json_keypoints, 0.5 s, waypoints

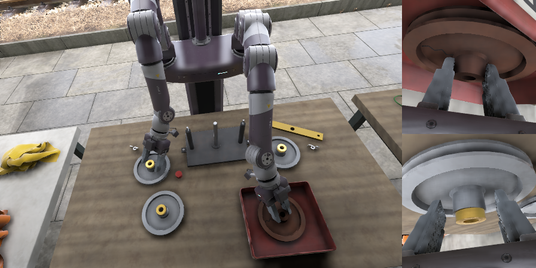R 472 -269 29, 50 -41 -76, 63 78 -1, 62. L 714 177 33, 57 29 -77, -45 89 0, 37. Base. Camera 855 -45 716, -59 -1 -81, 9 99 -8
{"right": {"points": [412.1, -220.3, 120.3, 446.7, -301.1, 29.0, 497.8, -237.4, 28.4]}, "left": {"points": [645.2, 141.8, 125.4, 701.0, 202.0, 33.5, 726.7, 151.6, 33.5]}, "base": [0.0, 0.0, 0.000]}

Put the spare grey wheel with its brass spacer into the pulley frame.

{"right": {"points": [413.0, -220.1, 121.7, 466.3, -277.3, 30.1, 478.9, -261.8, 30.0]}, "left": {"points": [644.7, 141.4, 122.9, 694.7, 212.7, 30.8, 731.7, 140.0, 30.7]}}
